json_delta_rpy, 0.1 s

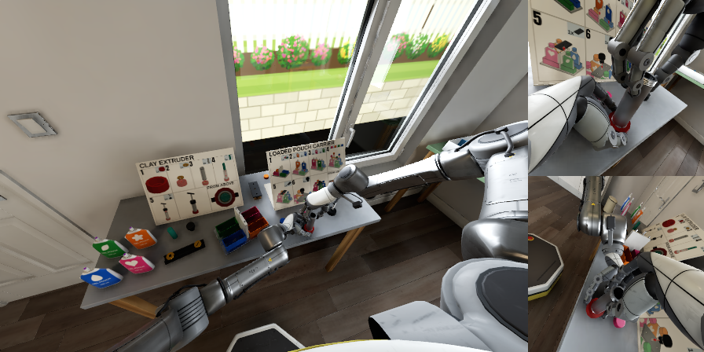R 497 -314 106, -1 -1 -100, 15 99 -1, 23, tips 15 31 134, 26 69 135, 7 71 134, -11 47 60. L 501 -311 17, -21 -80 -57, -97 25 0, 26, tips 14 -20 134, 17 -76 136, 7 -48 68, -11 -47 60. Camera 135 -22 744, 71 -16 -69, -22 -98 0

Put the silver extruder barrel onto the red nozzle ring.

{"right": {"rotation": {"roll": 0.1, "pitch": 0.1, "yaw": -11.2}, "grip": 0.07}, "left": {"grip": 0.10}}
